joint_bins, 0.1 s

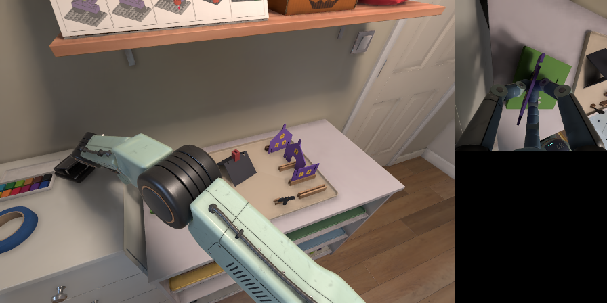R joints -35 54 52 -32 74 159, 569 284 80, 17 -39 -91, -43 -86 28, 1, tips 0 -9 146, 7 5 145, -5 7 145. Torso joints 225. Base. Camera 51 179 676, 67 -24 -70, -34 -94 0

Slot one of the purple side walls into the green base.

132 118 145 132 112 130 0 128 128 128 128 128 128 128 128 128 128 128 128 128
